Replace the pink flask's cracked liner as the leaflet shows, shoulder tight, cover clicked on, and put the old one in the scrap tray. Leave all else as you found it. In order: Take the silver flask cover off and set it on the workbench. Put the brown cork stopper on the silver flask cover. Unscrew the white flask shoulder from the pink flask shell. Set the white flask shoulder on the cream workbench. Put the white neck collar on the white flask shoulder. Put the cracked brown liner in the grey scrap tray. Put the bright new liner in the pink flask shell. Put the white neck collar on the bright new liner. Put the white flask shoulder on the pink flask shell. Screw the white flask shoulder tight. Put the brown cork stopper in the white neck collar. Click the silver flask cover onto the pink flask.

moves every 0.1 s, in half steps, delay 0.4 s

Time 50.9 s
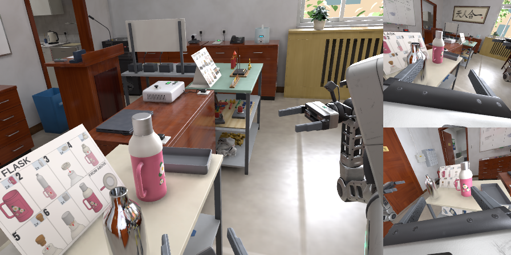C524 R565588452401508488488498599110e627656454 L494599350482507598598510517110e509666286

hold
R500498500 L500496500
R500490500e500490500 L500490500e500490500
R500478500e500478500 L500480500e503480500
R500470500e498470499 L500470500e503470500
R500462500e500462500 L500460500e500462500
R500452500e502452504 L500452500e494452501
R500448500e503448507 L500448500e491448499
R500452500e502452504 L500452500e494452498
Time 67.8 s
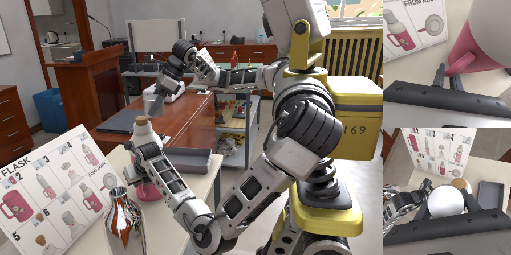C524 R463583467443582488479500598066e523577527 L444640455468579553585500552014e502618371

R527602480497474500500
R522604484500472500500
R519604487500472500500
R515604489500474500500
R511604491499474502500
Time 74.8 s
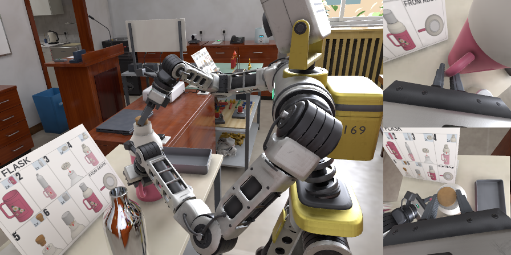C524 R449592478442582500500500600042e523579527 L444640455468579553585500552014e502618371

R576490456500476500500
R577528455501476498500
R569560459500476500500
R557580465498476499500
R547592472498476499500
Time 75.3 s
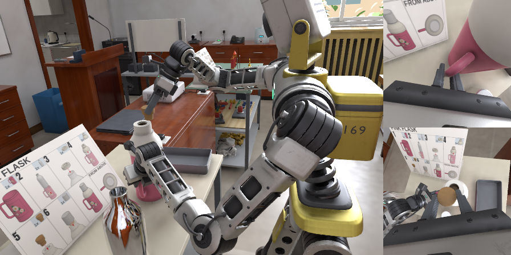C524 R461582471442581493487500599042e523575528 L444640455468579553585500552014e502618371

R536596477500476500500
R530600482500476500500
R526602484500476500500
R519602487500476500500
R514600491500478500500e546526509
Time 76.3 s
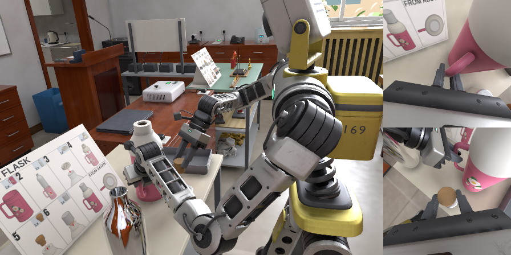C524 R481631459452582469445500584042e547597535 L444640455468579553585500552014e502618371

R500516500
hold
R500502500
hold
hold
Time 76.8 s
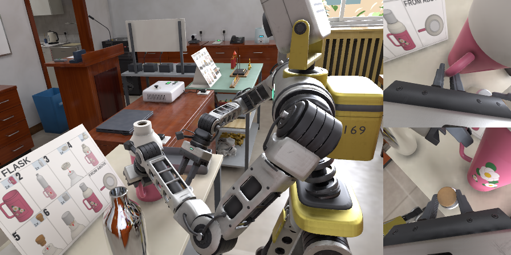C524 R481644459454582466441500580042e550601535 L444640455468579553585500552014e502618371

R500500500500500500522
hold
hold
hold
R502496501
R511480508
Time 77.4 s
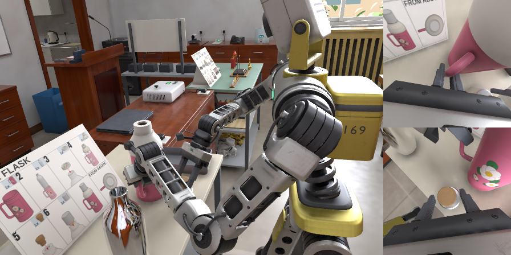C524 R481644459454582466441500580064e550601535 L444640455468579553585500552014e502618371

R521458518498502499500
R522434524491502489500
R517418527484504478500
R509408529483512473500
R502404528484518471506
R492404529485526469500
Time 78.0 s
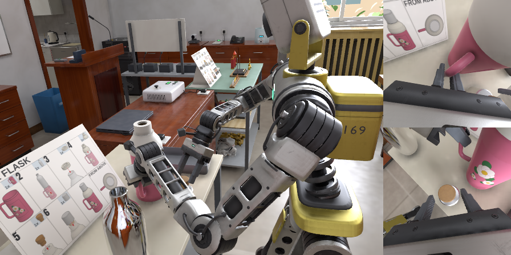C524 R484638461455582465441502581064e552596539 L444640455468579553585500552014e502618371

R485404531488536469504
R476406530491544471500e455454497
R470412528496550472503e449448492
R462420525500554473500e438454480
R455428521503558472500e432456471
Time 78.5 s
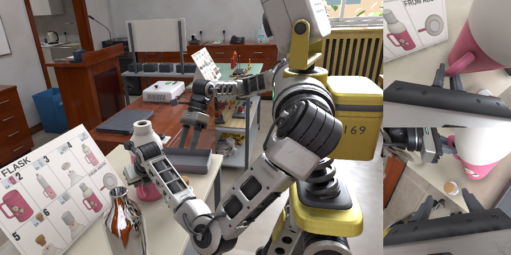C524 R485612470470586459461528588074e547584543 L444640455468579553585500552014e502618371

R449440520504560474500e435450467
R444452516506560475500
R443468510508560476500e443444459
R441480506509558477503e452432460 Le503502502
R442492505509558477500e456434455 Le502506501
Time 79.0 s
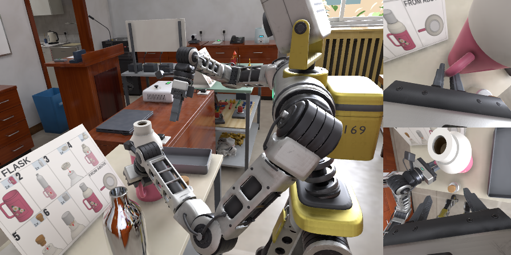C524 R474589476475593472517533593077e531570537 L444640455468579553585500552014e502618371

R444502502508560479500e458442449
R450510498510558480500e460460443
R458518497510552480500e464472441
R472520497506538485500e476480458
R485514497503524492500e488488476
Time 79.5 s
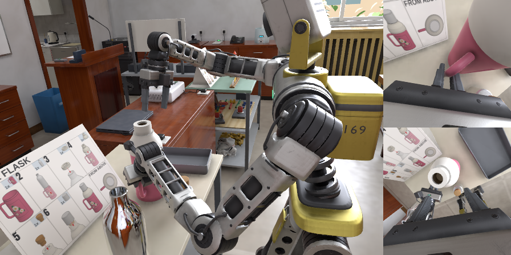C524 R459583479487599490571516569080e517553524 L444640455468579553585500552014e503618371

R494508498502514497500
R496506499501508498500
hold
hold
hold
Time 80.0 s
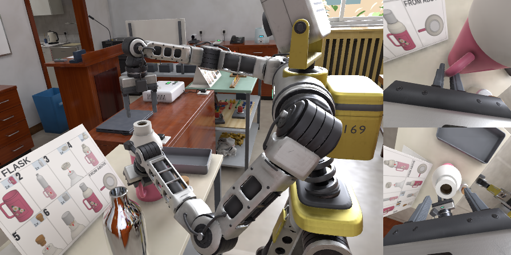C524 R451586478499600499592501538080e511549513 L444640455468579553585500552014e503618371

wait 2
R500522500
R500544500501500498500
R500552503
R500548500
R502538501
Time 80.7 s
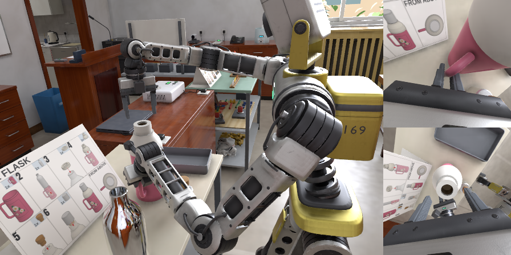C524 R450587478500600500593501536080e511550513 L444640455468579553585500552014e503618371

R500528500
R500514500
hold
hold
R500500500500500500460
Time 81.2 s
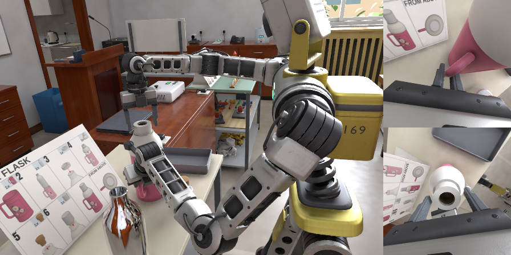C524 R450600478501600500593499536080e511555514 L444640455468579553585500552014e503618371

R500500500500500500460
R500500500500500500460
R500500500500500500490
R500500500500500500490
R500500500500500500490
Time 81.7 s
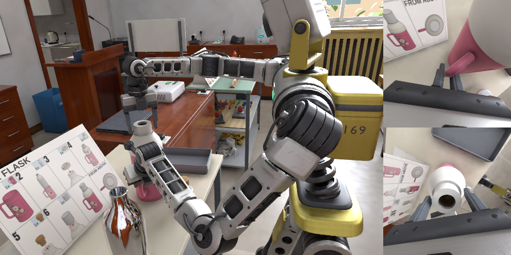C524 R450601478500600500593500536060e511556514 L444640455468579553585500552014e503618371

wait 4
R500500500500454500500
R500500500500408500500
R500500500499390502500
R502498501499388502500
R500500500499390502500
R500500500499390502500
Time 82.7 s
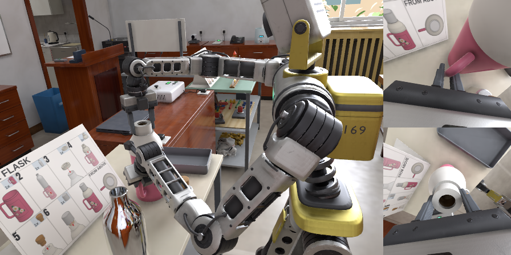C524 R450601478501600500577499564060e511556514 L445640455468579552585499553014e503619371

R500500500499390502500
R500500500499392502500
R500500500499392502500
R500500500499390502500
R500500500500390500500
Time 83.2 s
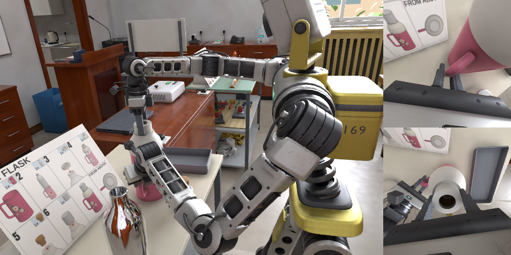C524 R450600478500600501482499598060e511555514 L444640456468579553585500552014e503618371

R500500500500392500500
R500498500500392500500
R500498500500390500500
R500498500500390500500
R500498500500390500500
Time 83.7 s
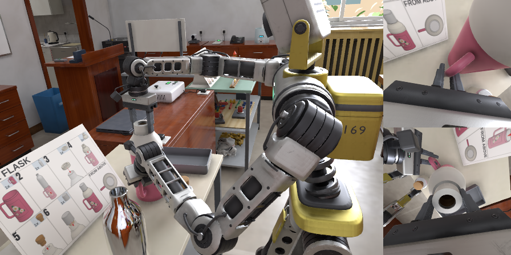C524 R450600478500600500406499534060e511555515 L444640456468579553585500552014e503618371

R500498500500392500500
R500498500499392502500
R500498500499390502500
R500498500500398500513
R500498500500438500500
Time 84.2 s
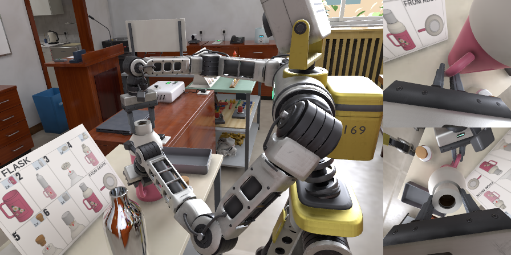C524 R450600478500600500423500436060e511555515 L444640456468579553585499552014e503618371

R500500500499478502500
hold
R500500500500508500500
R500500500500548500500
R500500500498588499500
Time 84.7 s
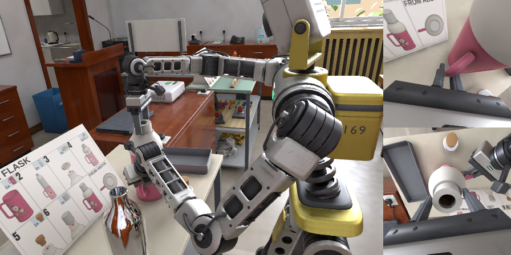C524 R450600478500600500483500401073e511555515 L444640455468579553585499552014e503618371

R500500500498606499500
R500500500501608498500
R500500500501608498500
R500500500500608500500
R500500500500610500500
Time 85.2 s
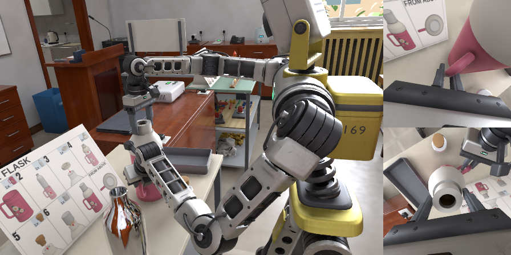C524 R450600478500600499434499425073e511555515 L444640455468579553585499552014e503618371

R500500500500610500500
R500500500500608500500
R500500500500608500500
R500500500500608500500
R500500500500608500500
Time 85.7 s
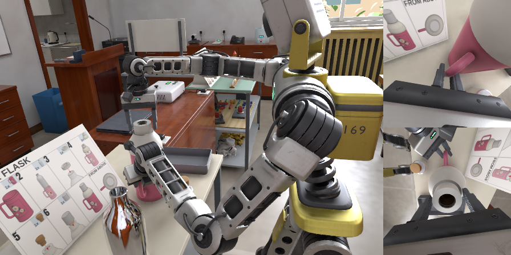C524 R450600478500600500402500520073e511555515 L444640455468579553585499552014e503618371

R500500500500610500500
R500500500500610500500
R500500500500608500500
R500500500500608500500
R501500498498608499500
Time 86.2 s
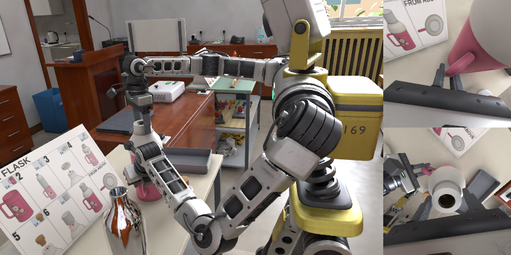C524 R450600478500600500467499594073e511555515 L444640455468579553585499552014e503618371

R501500498498608499500
R502500501501610498500
R502500501501610498500
R500500500500608500500
R500500500500600500460
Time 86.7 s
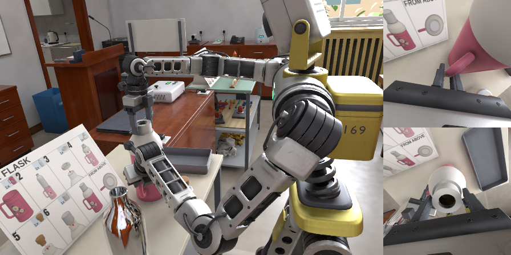C524 R450600478500600500565500576073e511556515 L444640455468579553585499552014e503618371

R500500500500562500460
R500500500500522500460
R500500500500504500490
R500500500500500500490
R500500500500498500490
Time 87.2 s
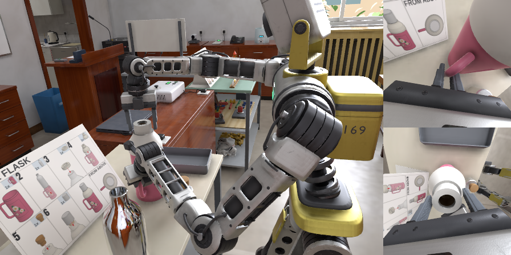C524 R450600478500600500600500498059e511556514 L444640455468579553585499552014e503618371

hold
R500500500500500500500
hold
hold
hold
R500500500500454500500
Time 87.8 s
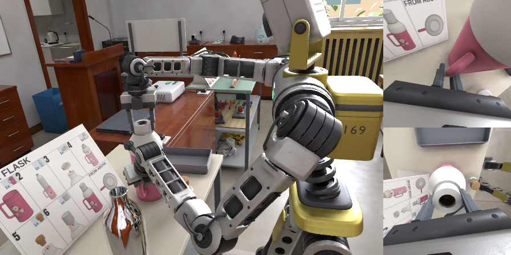C524 R450600478500600500600500496059e511556514 L444640455468579553585499552014e503618371

R500500500500408500500
R500500500500392500500
R500500500500392500500
R500500500500392500500
R502500501500392500500
R502500501499390502500
R500500500499390502500
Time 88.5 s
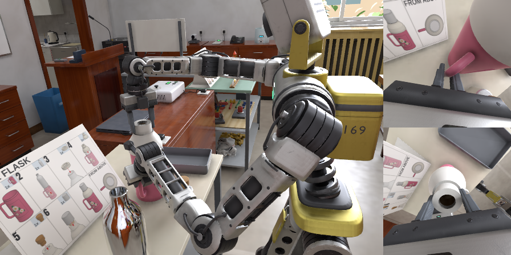C524 R450600478500600500575499566059e511556514 L444640455468579553585499552014e503618371

R500500500500392500500
R500500500500392500500
R500500500499390502500
R500500500499390502500
R500500500499392502500
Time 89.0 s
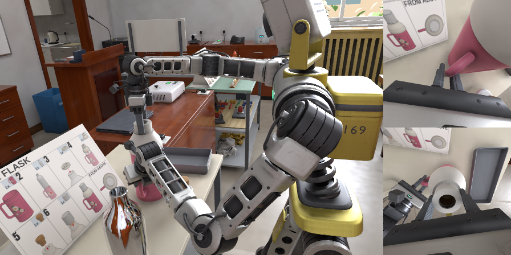C524 R450600478500600501481499598059e511555514 L444640456468579553585500552014e503618371

R500500500499392502500
R500500500499392502500
R500500500500392500500
R499500502500390500500
R499500502498390499500
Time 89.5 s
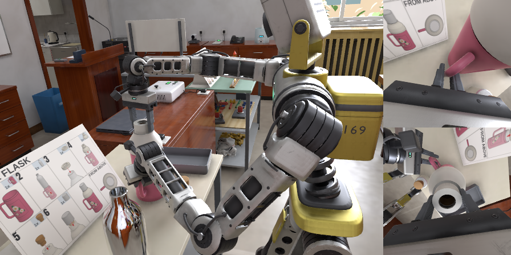C524 R450599478500600501406499533059e511555515 L444640456468579553585500552014e502618371

R500500500497392500500
R500500500499392502500
R500500500500392500500
R500500500500398500513
R500500500498436499500
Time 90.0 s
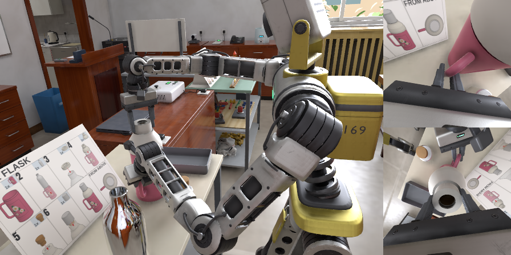C524 R450599478500600500424500435059e511555515 L444640456468579552585500552014e502618371

hold
R500500500500498500500
R500500500500508500500
R500500500500546500500
R500500500500588500500
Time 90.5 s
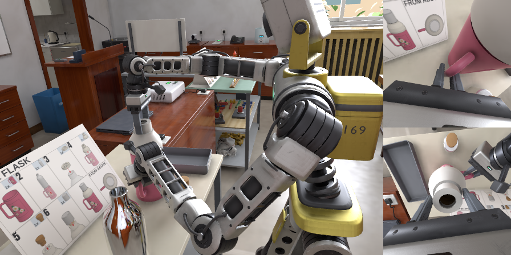C524 R450599478500600500483500401072e511555514 L444640455468579553585499552014e503618371

R500500500500606500500
R500500500500608500500
R500500500500608500500
R500500500500610500500
R500500500500610500500
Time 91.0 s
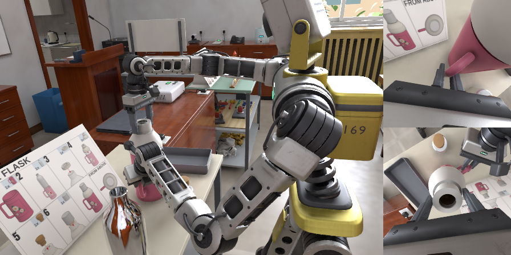C524 R450599478500600500434500425072e511555515 L444640455468579553585499552014e503618371

R500500500500608500500
R500500500500608500500
R500500500500608500500
R500500500500608500500
R500500500500610500500
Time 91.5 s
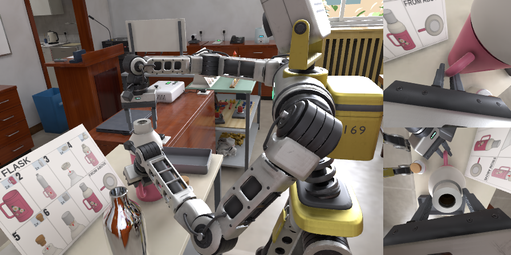C524 R450599478500600500402500519072e511555515 L444640455468579553585499552014e503618371

R500500500498610499500
R501500498498608499500
R501500498500608500500
R500500500500608500500
R500500500500608500500
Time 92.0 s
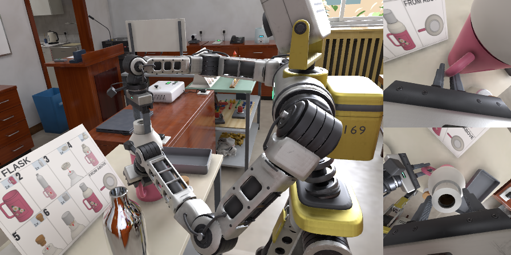C524 R450599478500600500467500595072e511555515 L444640455468579553585499552014e503618371

R500500500501610498500
R500500500501610498500
R500500500500608500500
R500500500500608500500
R500500500498602499460
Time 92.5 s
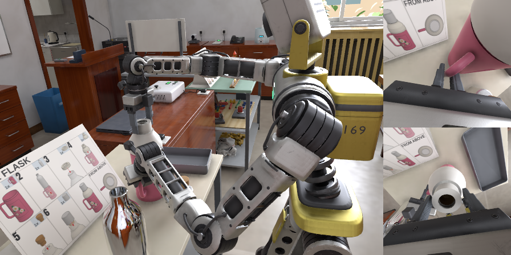C524 R450599478500600500565500576072e511555514 L444640455468579553585499552014e503618371

R500500500500562500460
R500500500500520500460
R500500500500504500490
R500500500500500500490
R500500500500500500490
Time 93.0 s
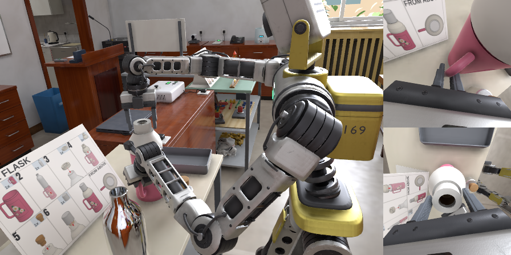C524 R450599478500600500600500498060e511556514 L444640455468579553585499552014e503618371

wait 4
R500500500500454500500
R500500500500406500500
R500500500500392500500
R500500500500392500500
R500500500500392503500
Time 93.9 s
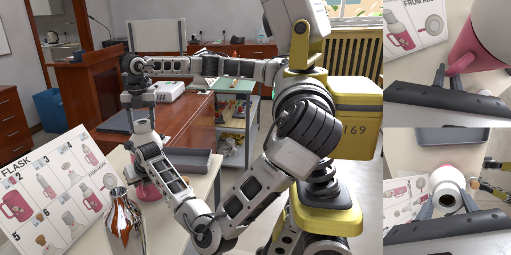C524 R450599478500600500600500500060e511556514 L444640455468579553585499552014e503618371

R500500500499392502500
R499500502499390502500
R500500500499390502500
R500500500499392502500
R500500500499392502500
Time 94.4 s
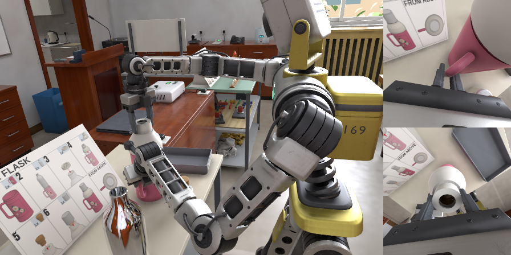C524 R450599478500600500551499586060e511555514 L445640455468579553585500552014e503618371

R500500500499392502500
R500500500499390502500
R500500500499390502500
R500500500499392502500
R500500500497392500500
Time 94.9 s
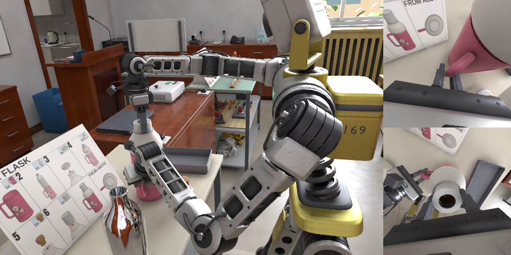C524 R450599478500600501452499588060e511555514 L444640456468579553585500552014e503618371

R500500500497392500500
R500500500497392500500
R500500500498390499500
R500500500498390499500
R500500500500392500500
